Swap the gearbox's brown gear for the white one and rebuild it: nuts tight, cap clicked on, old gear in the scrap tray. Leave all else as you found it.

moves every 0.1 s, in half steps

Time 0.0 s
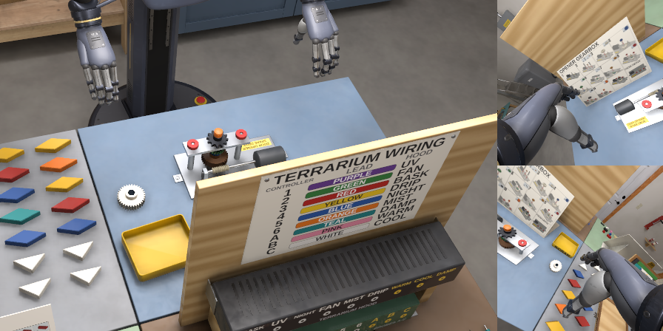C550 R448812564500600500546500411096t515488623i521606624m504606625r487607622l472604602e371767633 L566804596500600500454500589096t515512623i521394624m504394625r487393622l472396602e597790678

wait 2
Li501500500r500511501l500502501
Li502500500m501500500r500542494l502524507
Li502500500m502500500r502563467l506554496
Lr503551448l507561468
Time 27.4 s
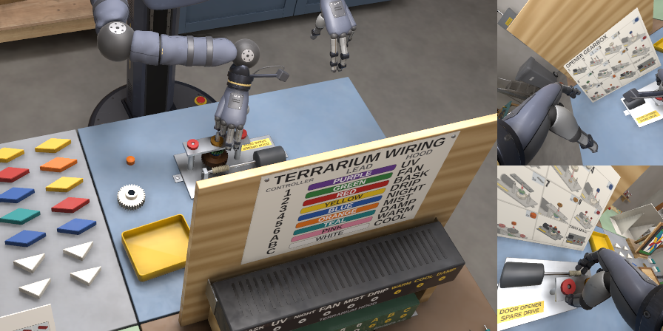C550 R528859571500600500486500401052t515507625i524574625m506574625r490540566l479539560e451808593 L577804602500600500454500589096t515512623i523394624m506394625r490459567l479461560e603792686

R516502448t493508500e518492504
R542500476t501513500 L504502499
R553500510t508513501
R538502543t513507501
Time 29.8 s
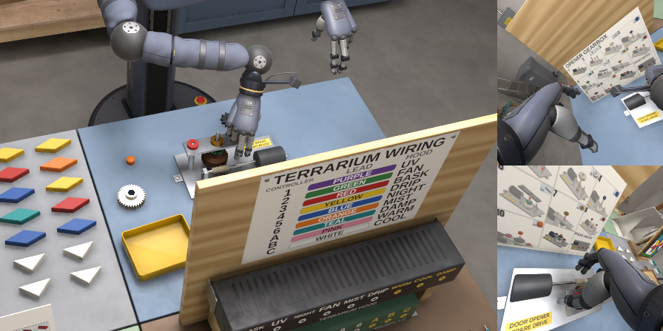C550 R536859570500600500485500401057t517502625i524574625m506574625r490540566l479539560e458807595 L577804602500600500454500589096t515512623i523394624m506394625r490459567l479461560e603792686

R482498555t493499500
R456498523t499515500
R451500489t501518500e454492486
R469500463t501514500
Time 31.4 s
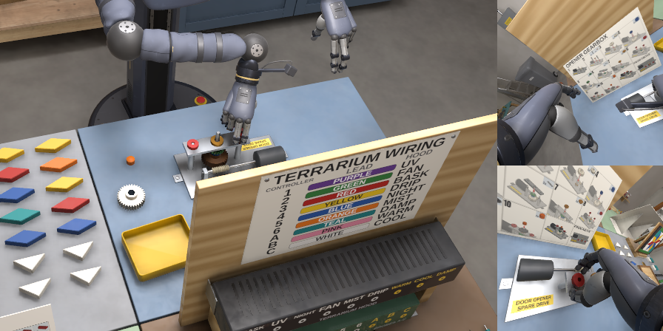C550 R533859578500600500485500401039t516519624i524574625m506574625r490540566l479539560e456807594 L577804602500600500454500589096t515512623i523394624m506394625r490459567l479461560e603792686

R498500502
Rt500505500i500495500m500495500
hold
Rt500505500i500495500m500495500
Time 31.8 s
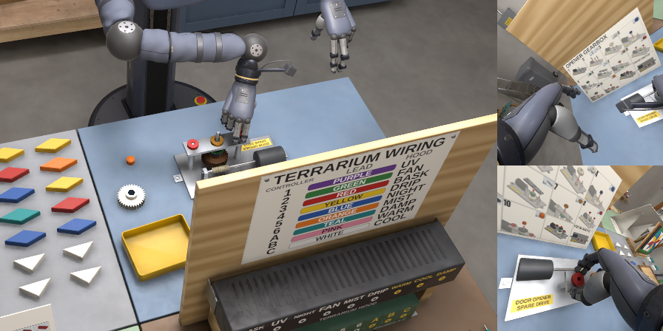C550 R533859578500600500485500401031t516524624i524570625m506570625r490540566l479539560e456807594 L577804602500600500454500589096t515512623i523394624m506394625r490459567l479461560e603792686

Rt499504500i500495500m500495500
Rt499504500i500495500m500495500
Rt500504500i500495500m500495500
Rt500501500i499500500m500501500
Rt500504499i499498499m500498499l500500499
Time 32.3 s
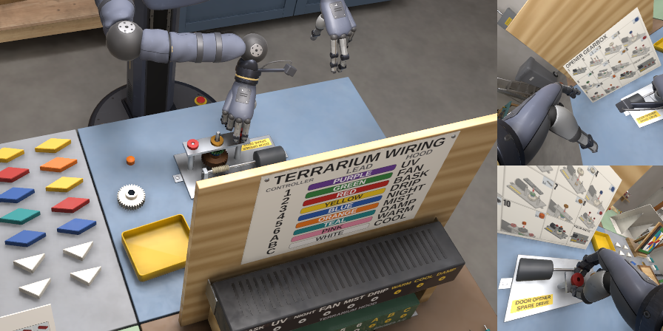C550 R533859577500600500485500401024t515526625i524566626m506566626r490540566l479539560e456807594 L577804602500600500454500589096t515512623i523394624m506394625r490459567l479461560e603792686

Rt501508498i499496499m500496498r500500498l500500498
Rt501509498i500495499m500494498r500500497l501500497
R500498500500488500500t500507498i500496499m500496498
R500498500500466500500m500496499r500500497l501500497
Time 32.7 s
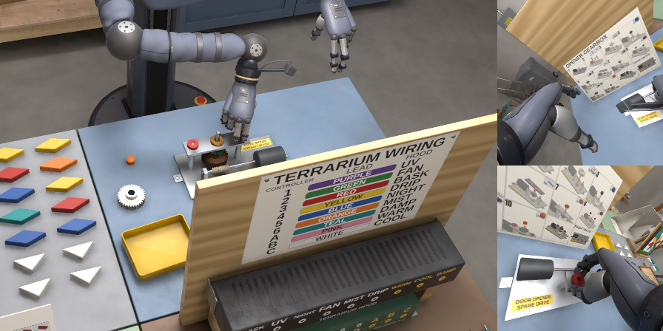C550 R533859578500600500486500401023t515528624i524566625m506566625r490540564l479539558e455807594 L577804602500600500454500589096t515512623i523394624m506394625r490459567l479461560e603792686

R500498500500444500500r500500497
R500498502500424500500l500500497e432496483
R500498500500414498500t501508498r500500497
R500496500500410498500t501509498i499496499m500495498l500500498e424498490
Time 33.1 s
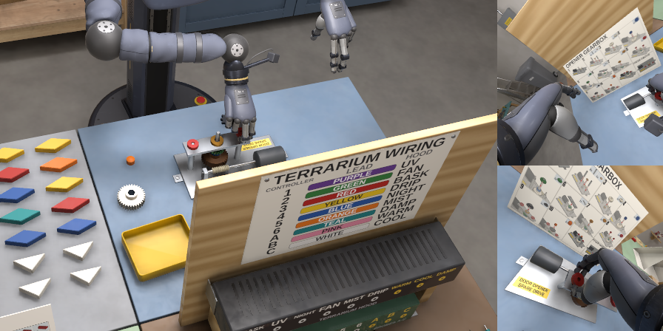C550 R533858578499600500532500405023t515528624i524565625m506566625r491540561l479539554e442807591 L577804602500600500454500589096t515512623i523394624m506394625r490459567l479461560e603792686

R500498502500410500500t501510498i499495499m500494498r499501497l500501498 L500500500
R500498502500410500500
R500498500502416498500
R500496500502428498500r500501499l500501499
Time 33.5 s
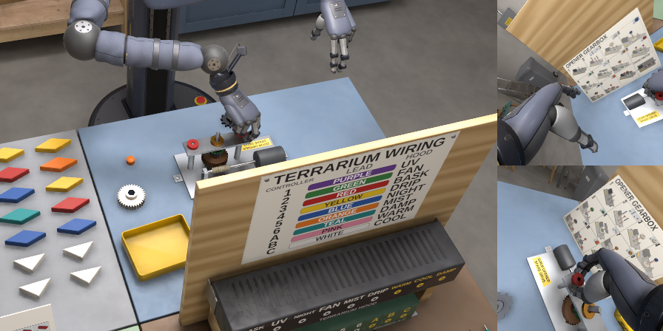C550 R533858578499600500588500452022t515528624i524565625m506566625r490540558l479540552e431808591 L577804602500600500454500589096t515512623i523394624m506394625r490459567l479461560e603792686

R500494500500450498500
R500492500500476498500
R500488500r500501499l500501499
R500486500
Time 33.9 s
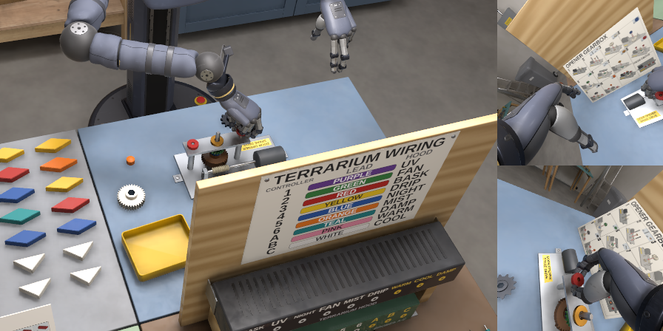C550 R533857578500600500596500473022t515528624i524565625m506565625r490541557l478541551e429809591 L577804602500600500454500589096t515512623i523394624m506394625r490459567l479461560e603792686

R495484503500504500500e496482499
R490480510500512500500t502510497r500501499e490480500
R481482522500520500500e484484500
R471494539500526500500e477490501
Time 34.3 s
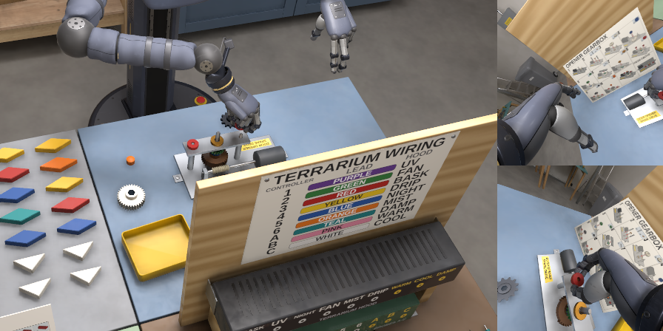C550 R531852580501600500594500466022t516528624i524565625m506565625r490542556l478542551e427805591 L577804602500600500454500589096t515512623i523394624m506394625r490459567l479461560e603792686

R463508547500532500500e473492502
R460518551500534500500
R461528549500534502500
R463534547500534502500
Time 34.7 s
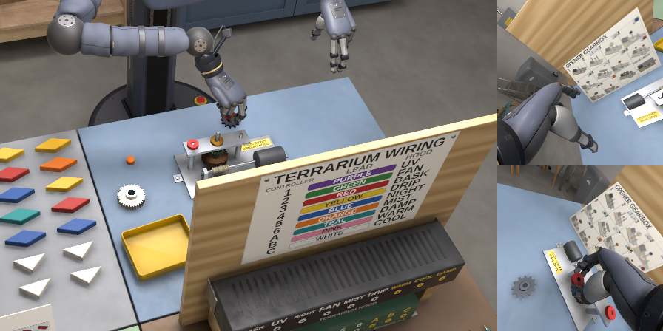C550 R522856591501600499583499444022t516528624i524565625m506565625r490543556l478542551e422805591 L577804602500600500454500589096t515512623i523394624m506394625r490459567l479461560e603792686

R463540545502534500500t500510498
R466544544502536500500
R471548539500536500500
R476554536500534502500
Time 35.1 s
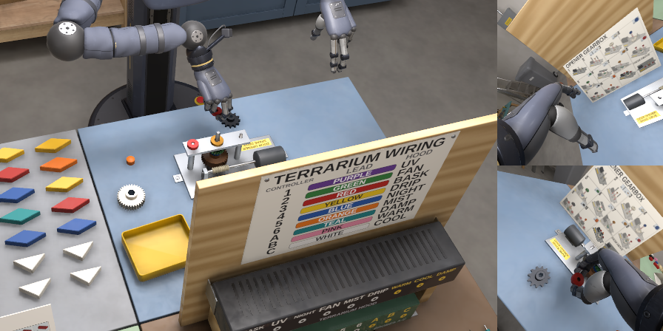C550 R515865600501600500565499424022t516528624i524565625m506565625r490543556l478542551e422811591 L577804602500600500454500589096t515512623i523394624m506394625r490459567l479461560e603792686

R479558528502534502500e525532499
R483558521500532500500e528532502
R489554514500528500500
R494544509500524500500
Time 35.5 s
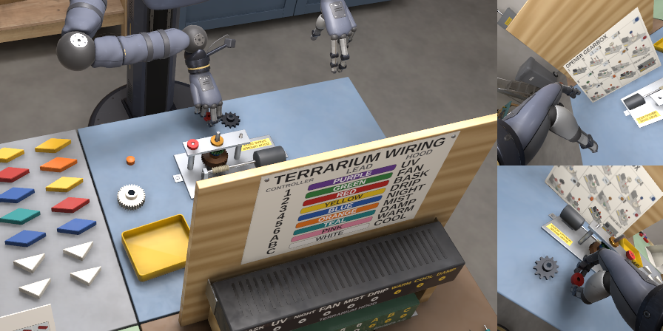C550 R511878605501600500545500411022t516528624i524565625m506565625r490543556l478542551e427819592 L577804602500600500454500589096t515512623i523394624m506394625r490459567l479461560e603792686

R497536503500516502500
R500530502
R500522500
Rt499510497
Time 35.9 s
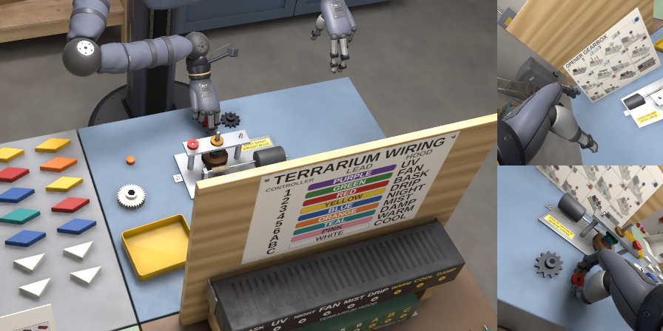C550 R511884605500600500539500408022t516528624i524565625m506565625r490543556l478542551e430823592 L577804602500600500454500589096t515512623i523394624m506394625r490459567l479461560e603792686

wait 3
Rt500505499i500498499m500498499
Rt501500500i500501500m500499500
Rt500498500i500502500m500502500
Rt500497500i500503500m500503500
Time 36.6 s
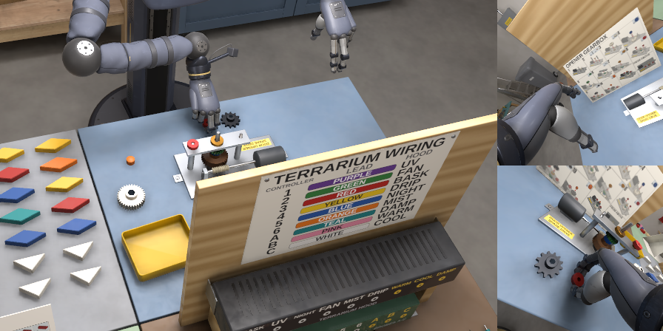C550 R511884605500600500539500408023t515527624i524566625m506566625r490543556l478542551e430823592 L577804602500600500454500589096t515512623i523394624m506394625r490459567l479461560e603792686

Rt500496500i500504500m500504500
Rt500492500i500508500m500508500r500499502l500499501
Rt500491501i500509501m500508501r500498506l501498505
Rt500491501i500508500m500508500r500499505l500499504
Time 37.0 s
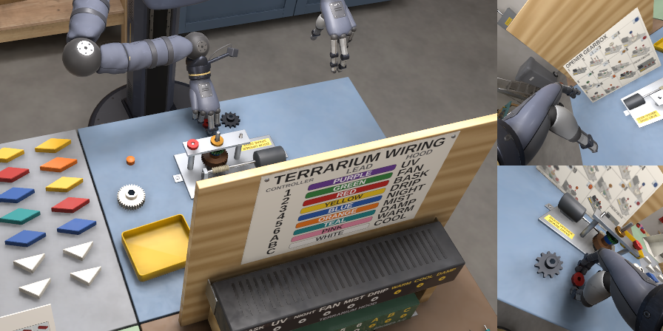C550 R511884605500600500539500408035t515522624i524572625m506573625r490541558l478540552e430823592 L577804602500600500454500589096t515512623i523394624m506394625r490459567l479461560e603792686

Rt500493501i500506500r500499503l501498504
Rt499494501i500504500r500500502l500499504
R498492502t499494501i500499501m500499501
R498468502m500497501r500500502l500501503
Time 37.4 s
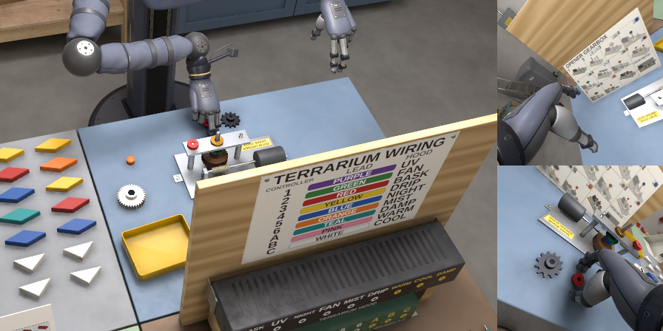C550 R511883605500600500539500408046t515516625i524577625m506577625r490541562l478539558e429823592 L577804602500600500454500589096t515512623i523394624m506394625r490459567l479461560e603792686

R499440496500506500500t500501500i500497500m500497500r500500502l501500502e499468494
R497424487500516500500t500504500e506456493
R494420472500522500500t501505500r500500502e501456494
R490422453500526500500r500500502e495460497
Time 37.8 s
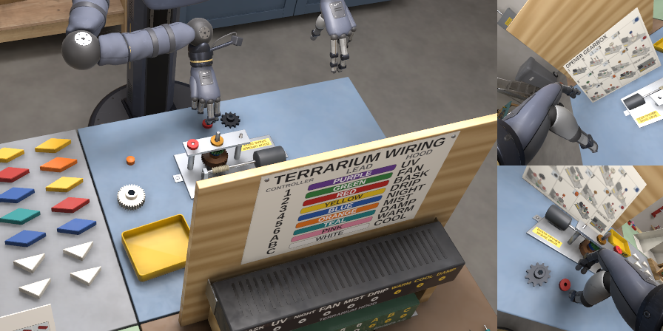C550 R510869602500600500530500404041t515518625i524574625m506574625r490541564l479539560e430815591 L577804602500600500454500589096t515512623i523394624m506394625r490459567l479461560e603792686

R486430435500528500500e484460497
R484442425500528500500 Le500500500
R484452417500528500500
R481460412500528500500
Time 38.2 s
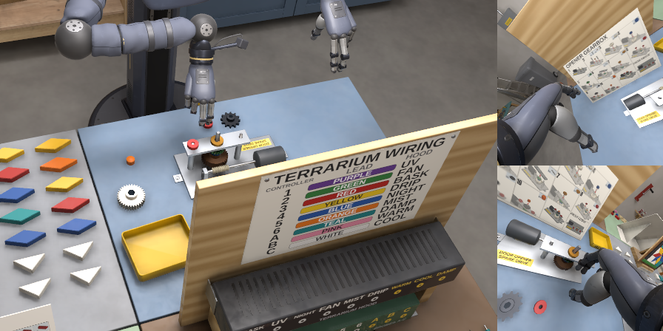C550 R507855586500600500509500400040t515519625i524574625m506574625r490541566l479539560e426807591 L577804602500600500454500589096t515512623i523394624m506394625r490459567l479461560e603792686

R480474414500526500500
R482486416500526500500
R483502429498522502500
R488516450498516502500
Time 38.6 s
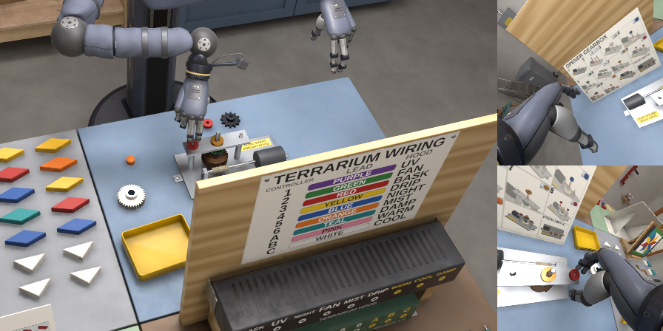C550 R503852568500600500490500401040t515519625i524574625m506574625r490541566l479539560e424806591 L577804602500600500454500589096t515512623i523394624m506394625r490459567l479461560e603792686

R494528472498510500500
R498540489
R498534498500502500500
R500518502
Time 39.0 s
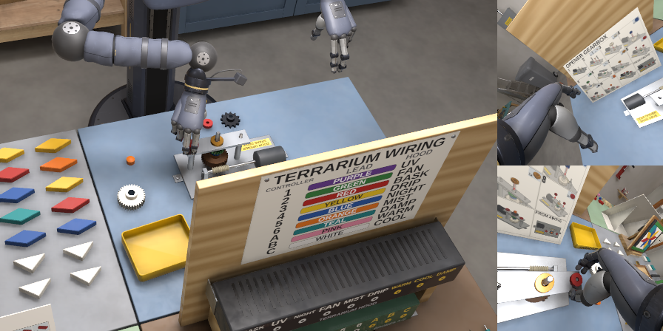C550 R502859565500600500485500401040t515519625i524574625m506574625r490541566l479539560e425810591 L577804602500600500454500589096t515512623i523394624m506394625r490459567l479461560e603792686

hold
hold
hold
R519500480
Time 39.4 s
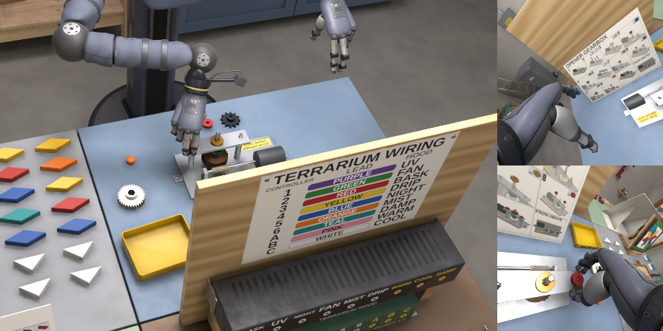C550 R502860565500600500485500401040t515519625i524574625m506574625r490541566l479539560e425810591 L577804602500600500454500589096t515512623i523394624m506394625r490459567l479461560e603792686

R528500465
R486500481
R437500496498500500500e439496505
R444500473t497502499e448494505
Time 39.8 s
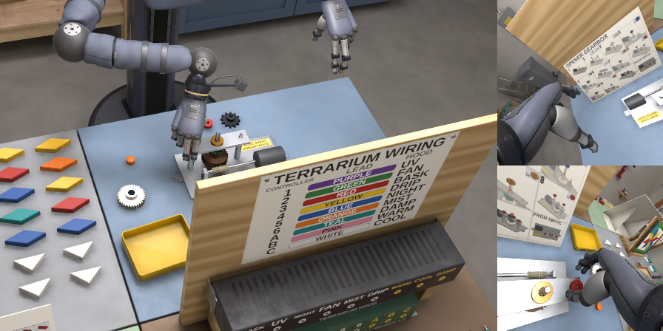C550 R503860561500600500485500401043t521516625i524574625m506574625r490541566l479539560e422810591 L578804602500600500454500589096t515512623i523394624m506394625r490459567l479461560e603792686

R482502443t492508499e494498501
R523502450t496513498e529498496
R551502481t503513499
R548500523t506507499
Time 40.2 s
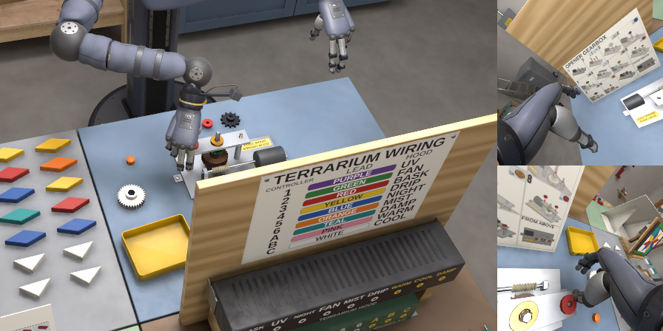C550 R502860552500600500485500401035t509524623i524574625m506574625r490541566l479539560e425809591 L577804601500600500454500589096t515512623i523394624m506394625r490459567l479461560e603792686

R528498551t507500500
R492500556t505494501
R464502541t501489503
R449502507t495488503
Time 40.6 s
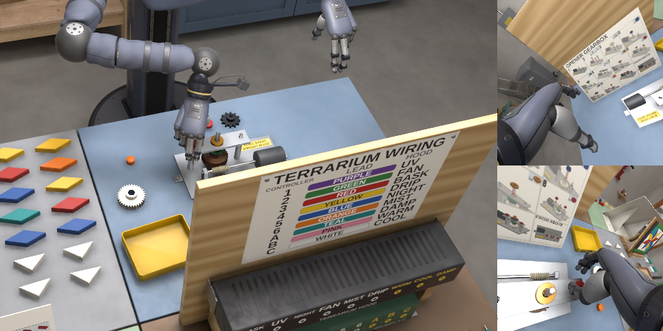C550 R504859561501600499485499401030t523529622i524574625m506574625r490541566l479539560e425810591 L577804602500600500454500589096t515512623i523394624m506394625r490459567l479461560e603792686

R450504475t490490502
R472502451t488499500
R502502443t491508499e513494499 L497500495
R536502465t498512499e538492496 L501502496
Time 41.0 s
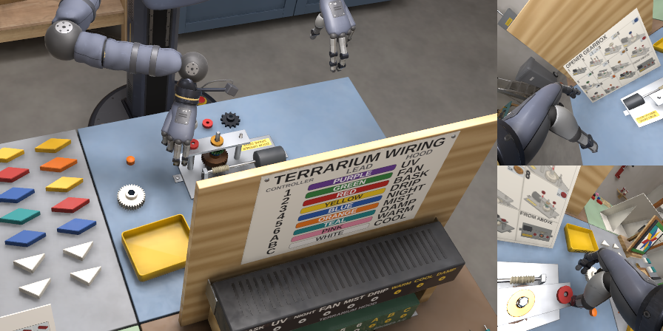C550 R497859554500600500485500401049t508510624i524574625m506574625r490541566l479539560e421810591 L576804602500600500454500589096t515512623i523394624m506394625r490459567l479461560e603792686

R553500499t504511500
R541500536t508507500
R521500556t509498501 L503498503
R488502555t507490502
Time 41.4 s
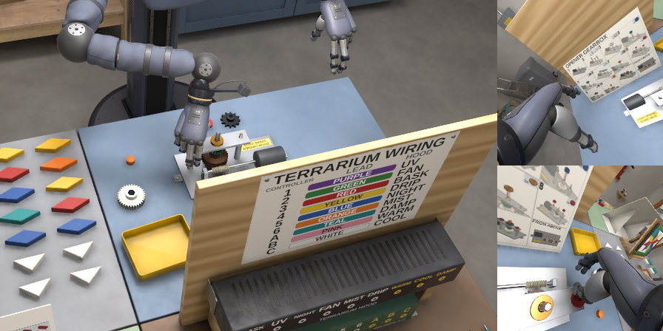C550 R505859556500600499485499401025t513534621i524574625m506574625r490541566l479539560e428809591 L577804602500600500454500589096t515512623i523394624m506394625r490459567l479461560e603792686

R459504536t501483504
R447504499t495482503
R452504465t490487502
R479504446t489498500e487494501 L493498496
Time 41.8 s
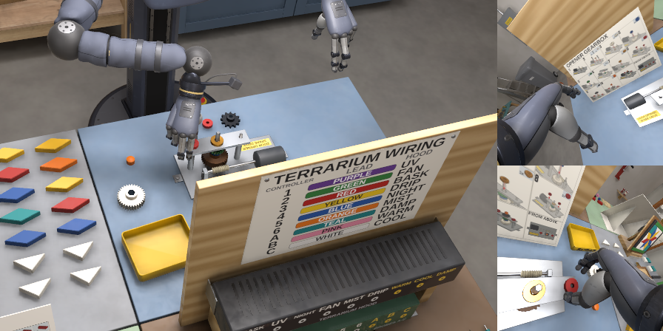C550 R499859561500600499485499401049t523510625i524574625m506574625r490541566l479539560e421810591 L578804603500600500454500589096t515512623i523394624m506394625r490459567l479461560e603792687

R512504447t490509500e517490498
R541500474t498515500e544496495
R555498510t506516500 L506504499
R540500541t513510500
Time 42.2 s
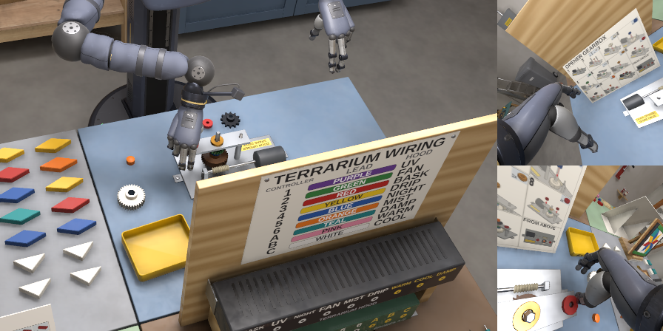C550 R501859553500600500485500401040t501519623i524574625m506574625r490541566l479539560e426809591 L576804602500600500454500589096t515512623i523394624m506394625r490459567l479461560e603792686

R515502561t514499501 L507500504
R482504553t511488503 L503498505
R457506529t503479505
R447506490t495477505 L493498503
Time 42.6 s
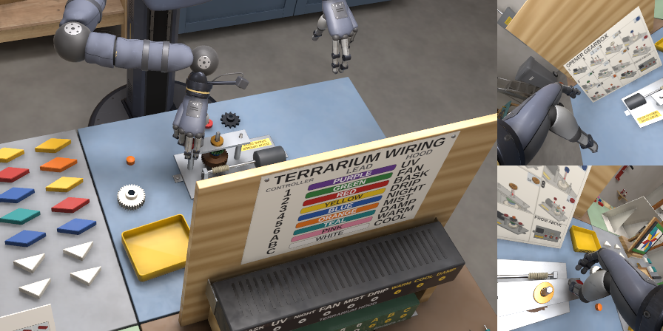C550 R503858561501600499485499401027t530532621i524574625m506574625r490541566l479539560e424810591 L578804602500600500454500589096t515512623i523394624m506394625r490459567l479461560e603792687

R456506459t488479504
R483506447t482492501e500496500 L493498496
R512508454t483507500e525494497 L493500492
R529506480t483520501e533498497
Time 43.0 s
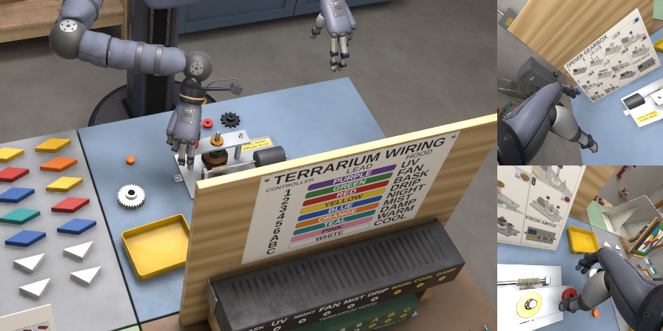C550 R501858555501600501486501401066t524493624i524574625m506574625r490541566l479539560e424809591 L577804603500600500454500589096t515512623i523394624m506394625r490459567l479461560e603792686

R531506507t486528500e535498498 L501504494
R513504534t486528499e515498499
R490502547t491525497 L500498502
R462500533t493518497 L499496504
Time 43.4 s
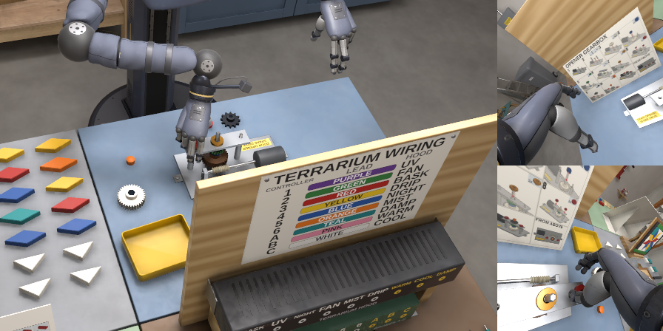C550 R506859559500600500485500401042t515517624i524574625m506574625r490541566l479539560e427809591 L577804602500600500454500589096t515512623i523394624m506394625r490459567l479461560e603792686

R446500504t492511497
R450500468
R474500443
R511502449t503499501
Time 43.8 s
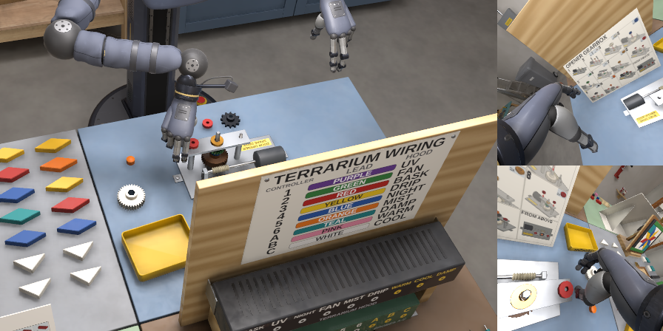C550 R496859556500600500485500401029t508530622i524574625m506574625r490541566l479539560e420809591 L576804602500600500454500589096t515512623i523394624m506394625r490459567l479461560e603792686

R541500472t506491502 L504502501
R547498508t507490503
R537498535
R509500551t503493501e506494499
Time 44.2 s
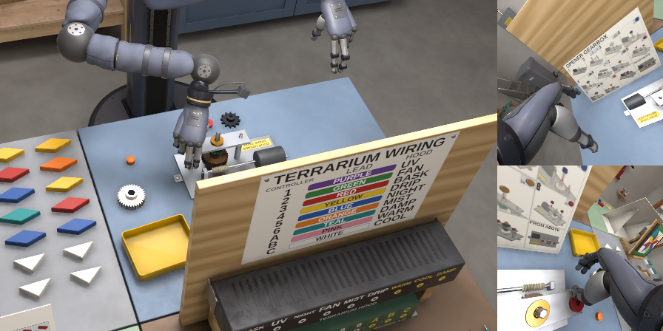C550 R505859555500600500485500401032t515528623i524574625m506574625r490541566l479539560e428810591 L577804602500600500454500589096t515512623i523394624m506394625r490459567l479461560e603792686

R482502553t501490501
R459502530t496489501
R446500496t494491501
R459500464t493496500
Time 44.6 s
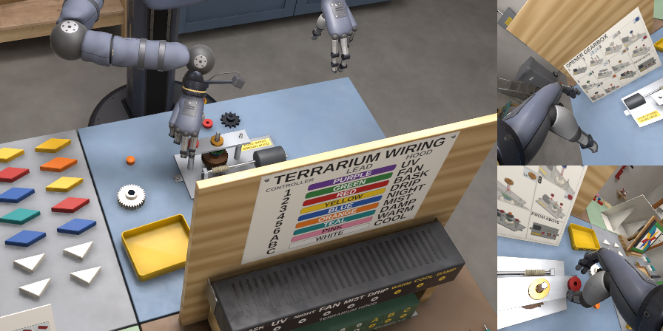C550 R500859561500600499485499401046t518513625i524574625m506574625r490541566l479539560e422809591 L577804602500600500454500589096t515512623i523394624m506394625r490459567l479461560e603792686

R485502446t494502500
R519502453t497507500
R544500477t502510500
R548500515t506508500
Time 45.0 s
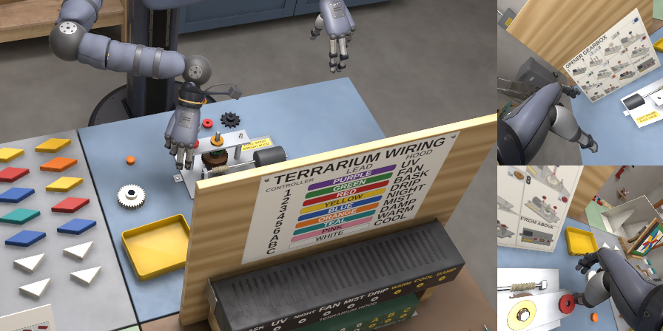C550 R499859553500600500485500401043t507517624i524574625m506574625r490541566l479539560e425810591 L576804602500600500454500589096t515512623i523394624m506394625r490459567l479461560e603792686

R537500545t508502500e529496498
R507502563t506495501e500498500
R476502562t501491501e477498501
R473500537t498494501e477498501
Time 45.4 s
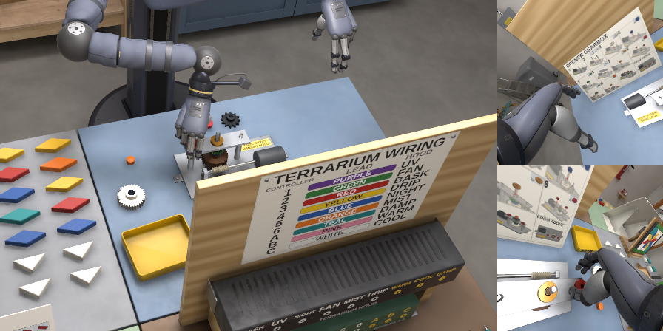C550 R504859563500600499485499401038t517522624i524574625m506574625r490541566l479539560e426809591 L577804602500600500454500589096t515512623i523394624m506394625r490459567l479461560e603792686

R487498512t498497500e492498500
Rt498499500e498502500 Le500496500
hold
Rt499501500
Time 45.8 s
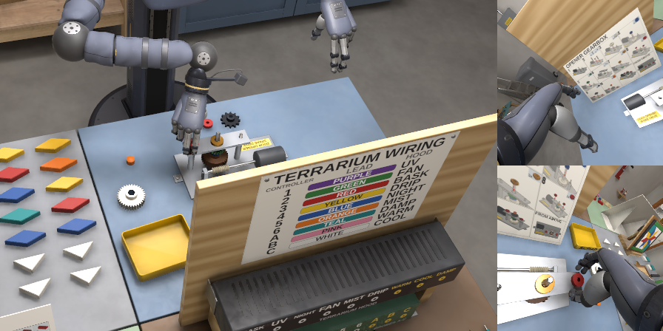C550 R502858565500600500485500401040t515519624i524574625m506574625r490541566l479539560e425809591 L577804602500600500454500589096t515512623i523394624m506394625r490459567l479461560e603791686

Rt500504500i500496500m500496500 Lt500496501i501507501m500504500
Rt500505500i500495500m500495500 Lt500488501i501515501m500512500
R500500500t500505500i500495500m500495500 Li500514501m500512500
Rt500504500i500495500m500495500 Lt500487500i500511500m500512500
